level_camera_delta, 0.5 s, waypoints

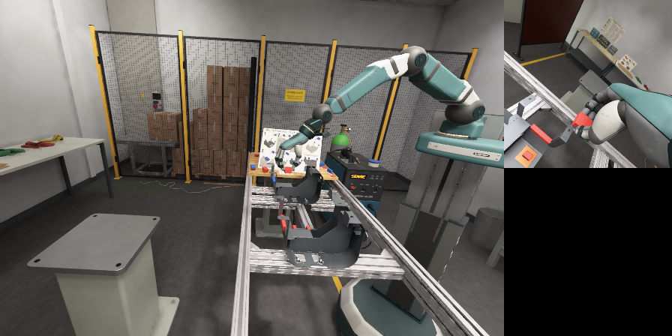R 157 267 776, 0 100 -6, -100 0 -4, 23, tips 15 29 124, 21 66 125, 4 67 125. Base. Camera 517, 2 34 94, 100 -5 0

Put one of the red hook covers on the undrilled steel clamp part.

R502499499500500500485t502519494i499488496m500493497 B536499470
